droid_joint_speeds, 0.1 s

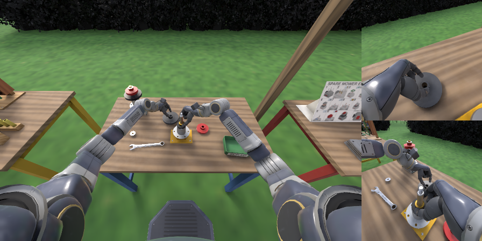R joints 31 47 -62 83 63 -62 17, 538 -5 950, -22 48 -85, 91 42 0, 15, tips 15 24 125, 15 66 126, 6 44 74, -10 40 66, -22 39 59. L joints 19 56 -62 42 71 -40 10, 692 79 856, -4 -49 -87, -100 9 0, 21, tips 15 -22 124, 16 -72 126, 6 -45 63, -11 -42 56, -22 -42 51. Torso joints 618. Base. Head 0 50. Camera 112 0 1474, 64 0 -77, 0 -100 0

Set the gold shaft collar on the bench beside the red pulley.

[0.00, 0.00, 0.00, 0.00, 0.00, 0.00, 0.00, 1.00, 0.005, 0.049, -0.018, 0.005, -0.039, -0.022, -0.002, 0.000, -0.011, 0.000, 0.000, 0.000, -0.001, -0.001, -0.010, 0.05, 0.05, 0.00, 0.13, -0.07, -0.10, 0.13, 0.67, 0.000, 0.000, 0.000, 0.001, 0.010, 0.000, 0.000, -0.003, 0.010, 0.000, 0.010, 0.023, 0.001, 0.003, 0.014, 0.000, 0.000, 0.000, 0.00, 0.00, 0.00]
